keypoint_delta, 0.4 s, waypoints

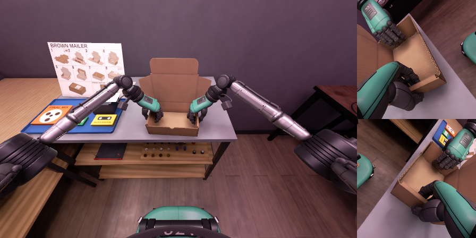R 99 447 377, 14 99 -1, -99 14 1, 4, tips 16 48 123, 21 67 125, 5 66 123, -12 65 121, -27 85 110. L -132 453 390, -13 99 1, -99 -13 -5, 16, tips 16 -34 123, 21 -63 124, 5 -66 124, -12 -68 121, -27 -64 109. Base. Head 0 41. Camera 1285, 0 75 66, 100 0 0

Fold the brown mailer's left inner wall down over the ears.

R500500500496500500505499500t498521489i499486496m500494498r501496499l500500500 L500501500514502501483498499t503474488i499512496m500505499r500501500l500500500
